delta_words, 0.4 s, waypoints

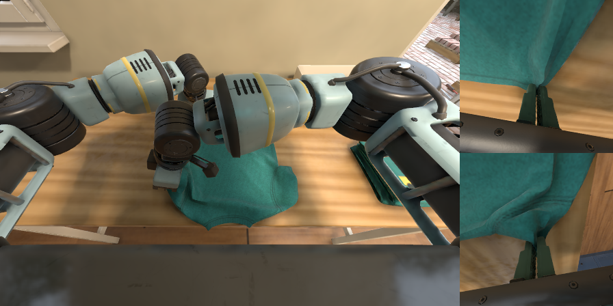R -165 375 174, -38 92 0, 0 0 -100, 5. L -119 404 473, -9 93 35, -100 -10 -1, 4. Base. Head 0 55. Camera 1238, 0 82 57, 100 0 0

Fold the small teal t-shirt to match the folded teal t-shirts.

R right 24 up 24 tipleft 2 close 1 L right 8 up 9 away 1 ccw 1 tipleft 4 open 2 B500500500 E500500
